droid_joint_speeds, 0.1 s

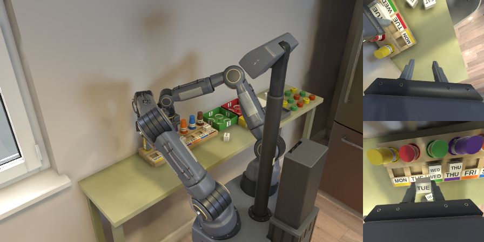R joints -9 44 22 79 -35 72 51, 519 -57 102, -1 0 -100, -17 -98 0, 35. L joints -8 33 20 82 -30 78 -96, 495 99 168, 0 0 -100, -76 65 0, 44. Torso joints 491. Camera -459 908 1053, 58 -62 -53, -74 -67 -2

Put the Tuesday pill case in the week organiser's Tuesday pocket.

[0.00, 0.34, -0.05, -0.16, -0.07, -0.23, -0.07, 0.72, 0.41, -0.22, 0.15, 0.19, -0.01, -0.04, -1.15, 0.60, 0.000]
